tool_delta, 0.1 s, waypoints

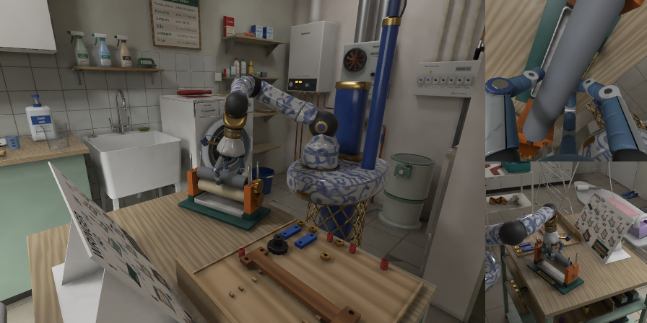R -51 323 828, -13 99 8, 59 1 81, 37, tips 0 -42 147, 11 15 147, -11 15 146. Base. Camera 444, 0 30 95, 100 -1 0

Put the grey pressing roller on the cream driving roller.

R500500499500500500537t500485500i526508500m474508501 B500500500
